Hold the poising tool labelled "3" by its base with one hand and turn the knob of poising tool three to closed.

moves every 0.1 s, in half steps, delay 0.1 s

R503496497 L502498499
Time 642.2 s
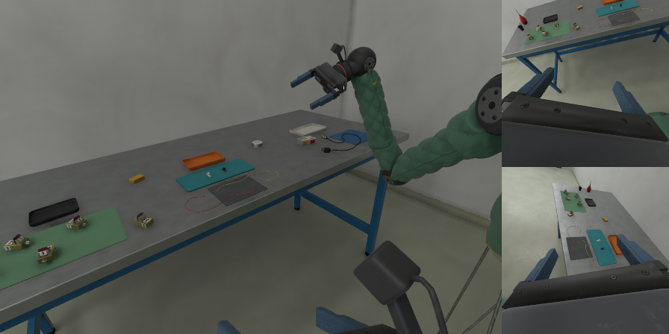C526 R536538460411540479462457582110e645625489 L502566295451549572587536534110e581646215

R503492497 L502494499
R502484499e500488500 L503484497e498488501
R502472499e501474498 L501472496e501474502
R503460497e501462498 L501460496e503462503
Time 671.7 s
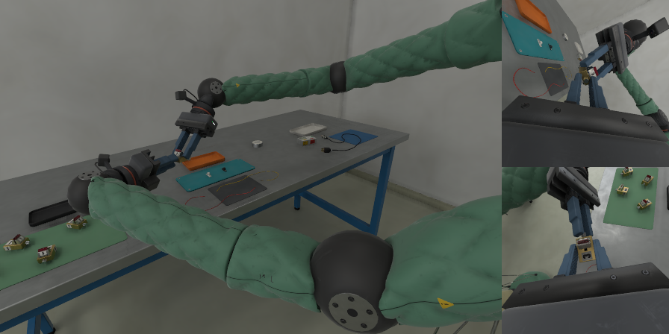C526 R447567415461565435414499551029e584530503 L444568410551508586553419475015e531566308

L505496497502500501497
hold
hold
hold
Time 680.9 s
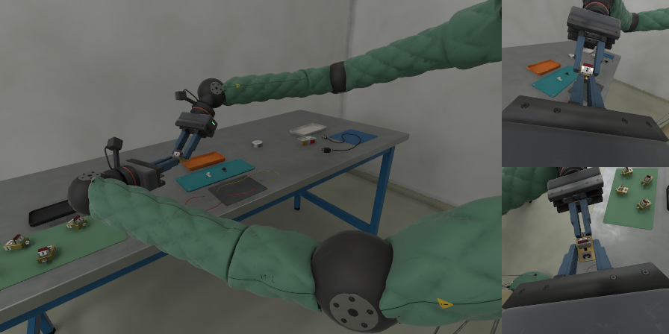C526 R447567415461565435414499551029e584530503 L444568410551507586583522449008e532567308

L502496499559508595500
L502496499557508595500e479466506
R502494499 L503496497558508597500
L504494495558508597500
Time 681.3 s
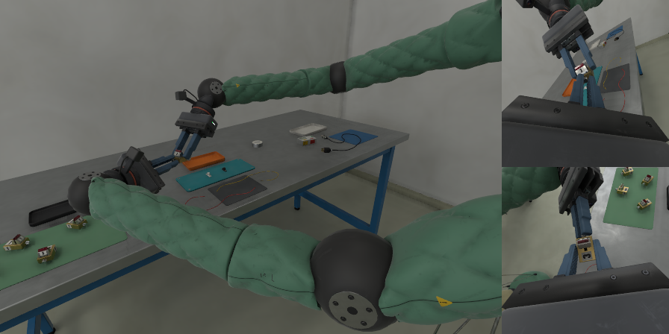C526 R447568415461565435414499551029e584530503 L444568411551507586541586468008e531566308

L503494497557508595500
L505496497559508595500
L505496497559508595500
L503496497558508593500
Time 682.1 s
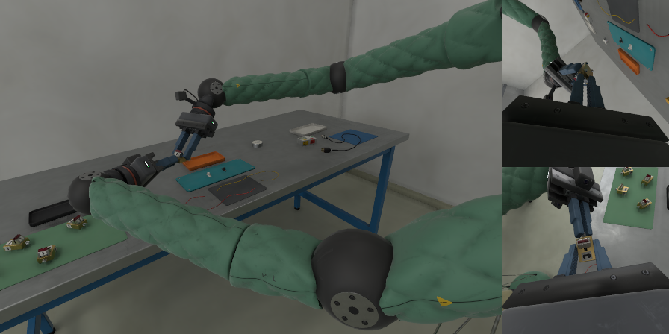C526 R446568415460565436414499551029e584530503 L444568411550507586422547542008e532567309

L503496497557508595500
L504498495558508597500
L503496497557508595500
L503496497558508597500
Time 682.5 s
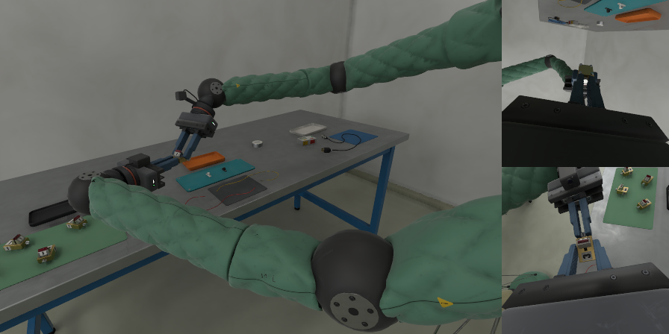C526 R447568415461565436414498551029e584530503 L444568410551507586419469550008e532567309

L503496497558508597500
L503498497559508595500
L503496497552508585500
L503496497532504552500
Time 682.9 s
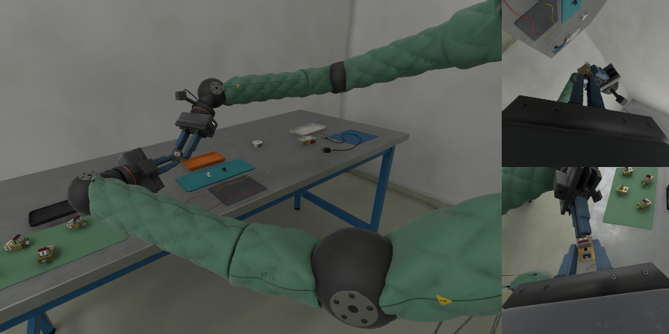C526 R446568415461566436414498551029e584530503 L444568411551507586464411529008e532566309

hold
hold
L503496497500498500507
hold
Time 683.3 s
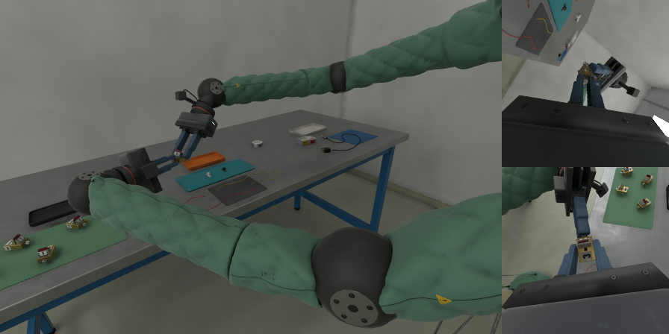C526 R447567415461566436414498551029e584530503 L444568411551507586472407525008e532566309

L503496497500500500500
hold
hold
L503496497483498472500
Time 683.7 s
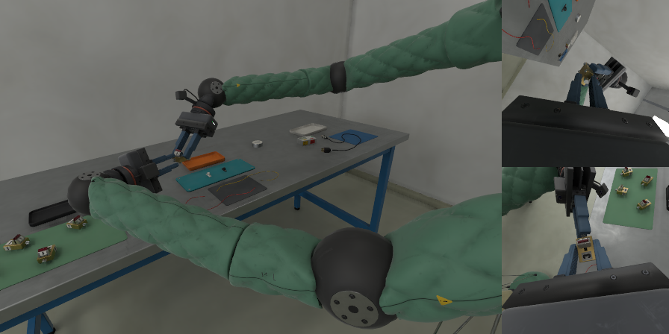C526 R447567415460565435414499551029e584530503 L444568410551507586471407525015e532566309

L503496497461494436500
L505494497447492413500e480472502
L504494499441492405500
L501496496442492403500
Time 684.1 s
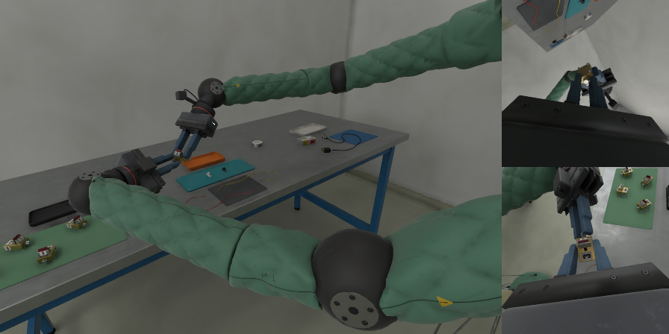C526 R447567415460565435414499551029e584530503 L444568410551507586428449547015e532566308

L503496497443492405500
L505496497443492405500
L504494499441492405500
L502496499442492403500
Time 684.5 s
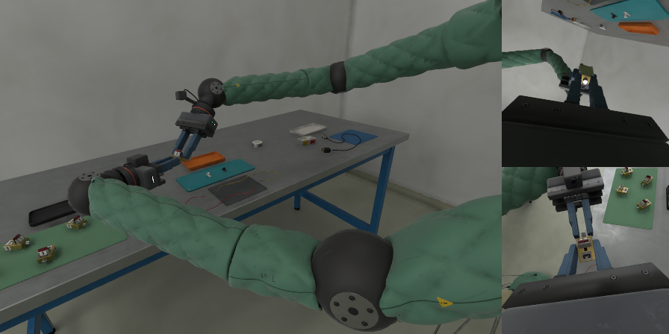C526 R447567415460565435414499551029e584530503 L444568411551507586416527547015e532567309

L503494497441492405500
L503496497442492407500
L503496497441492405500e480470504
L505496497443492405500
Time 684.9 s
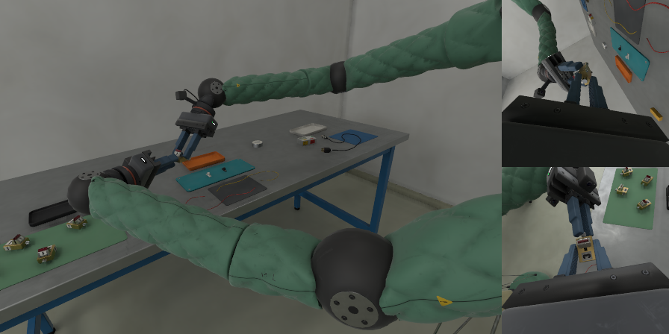C526 R447567415460565435414499551029e584530503 L444568411551507586456588518015e532566309

L503494497442492403500
L503494497443492405500
L503496497443492405500
L505496497442492403500
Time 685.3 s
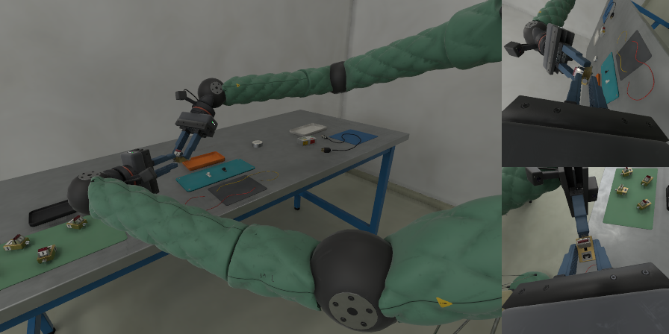C526 R447567415460565435414499551029e584530503 L444568410551507586524595478015e532567309

L505496497441492405500
L503496497441492405500e480468504
L503496497443492405500
L503496497442490403500
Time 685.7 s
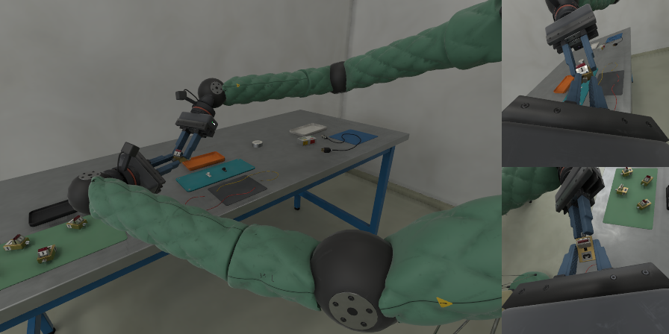C526 R447567415460565435414499551029e584530503 L444568410551507586576542451015e531566308

L505494497442492403500
L503494497442492407500
L502494499441492405500
L502496499441492405500
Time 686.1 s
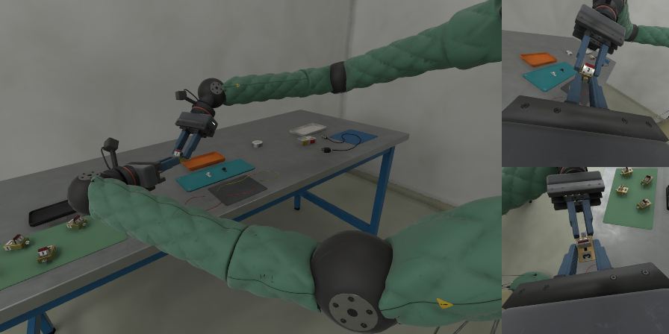C526 R447567415460565435414499551029e584530503 L444568410551508586581463455015e531566308

L505496497443492405500e482468505
L505496497458494431500
L504496495480496469500
hold
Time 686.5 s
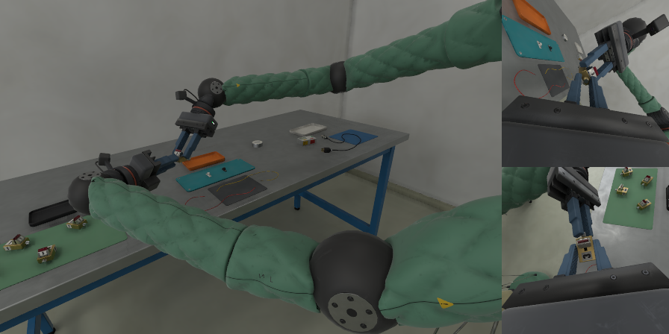C526 R447567415460565435414499551029e584530503 L444568411551507586554419475015e531566307

L503496497500500500497
hold
hold
L503494497502500501497
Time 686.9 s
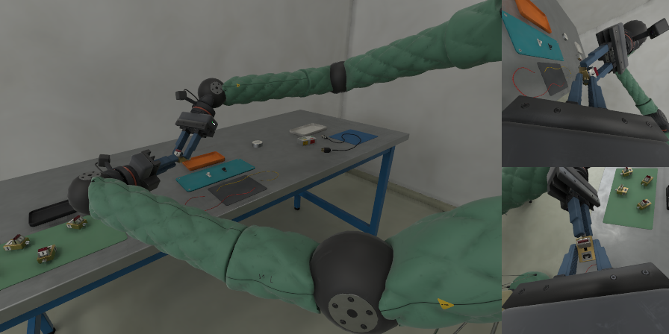C526 R447567415460565435414499551029e584530503 L444568411551507586553419475012e531566307

hold
L503496497500500500497
hold
hold
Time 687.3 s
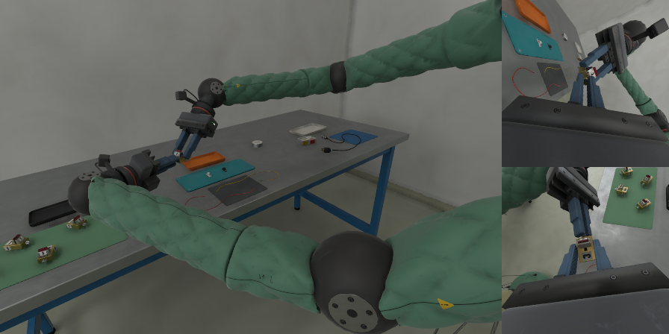C526 R447567415460565436414499551029e584530503 L444568411551507586553419475008e531566307

L503496497501500502500
L503496497517502528500
L503496497539506564500
L503496497553508587500
L503496497558508593500
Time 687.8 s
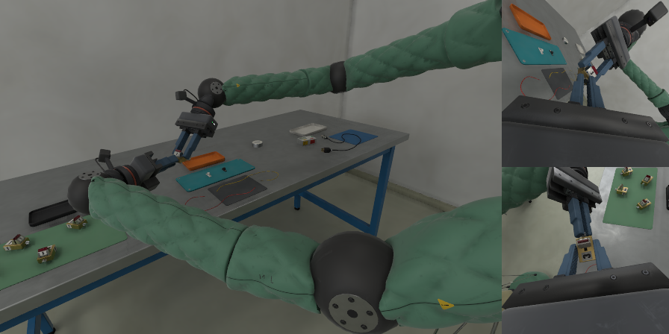C526 R447567415460565436414498551029e584530503 L444568410551508586573444461008e531566308

L503496497559508595500
L503496497559508595500
L503496497560508598500
L503496497559508595500
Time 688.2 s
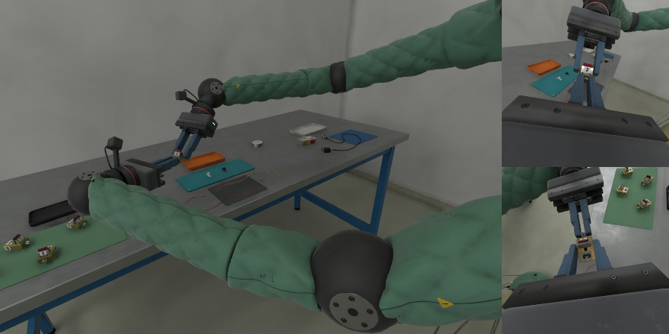C526 R447567415461565435414498551029e584530503 L444568410551507586583522449008e532566308

L502496499559508595500
L502496499558508597500
L505496497558508597500e482472505
L505496497559508595500
